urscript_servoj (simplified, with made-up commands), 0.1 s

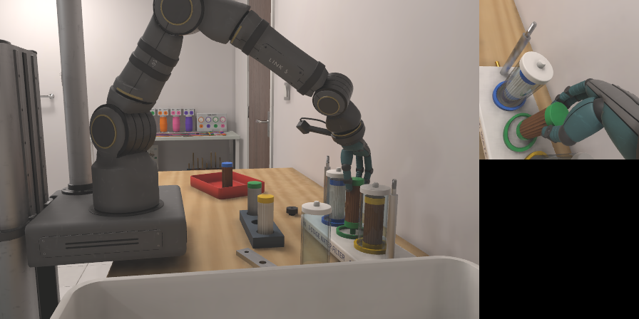R joints 38 26 24 102 32 33 -73, 534 -66 143, 0 0 -100, 87 50 0, 28, tips 13 19 105, 21 59 105, 6 60 105. Torso joints 581. Base. Camera 144 -812 328, 18 97 -16, 98 -19 0
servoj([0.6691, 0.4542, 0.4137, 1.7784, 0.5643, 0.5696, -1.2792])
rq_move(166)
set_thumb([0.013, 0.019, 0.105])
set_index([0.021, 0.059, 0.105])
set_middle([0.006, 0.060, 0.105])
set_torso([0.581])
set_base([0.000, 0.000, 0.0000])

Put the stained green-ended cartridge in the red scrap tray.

servoj([0.6508, 0.3678, 0.3898, 1.7212, 0.5266, 0.6912, -1.1840])
rq_move(212)
set_thumb([0.016, 0.053, 0.090])
set_index([0.018, 0.041, 0.099])
set_middle([0.005, 0.043, 0.098])
